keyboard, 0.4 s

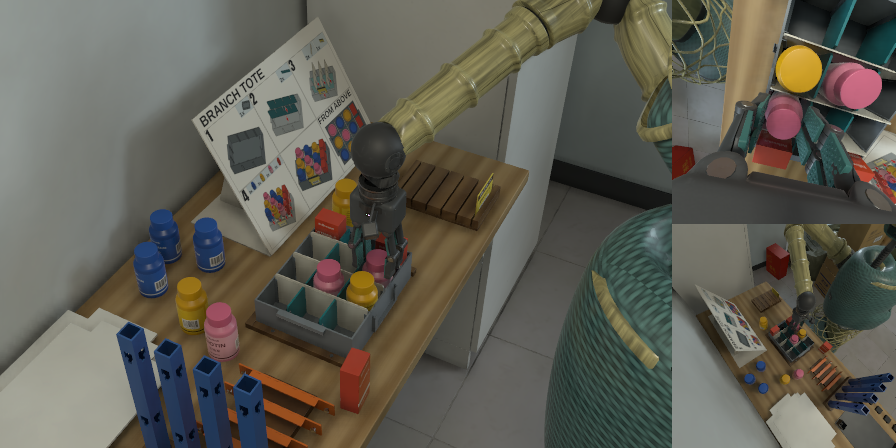R 62 1083 1110, 2 100 -1, -88 2 48, 48. Base. Camera 1187, -1 67 74, 100 1 0

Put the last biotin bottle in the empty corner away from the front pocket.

> a11 r25 s20
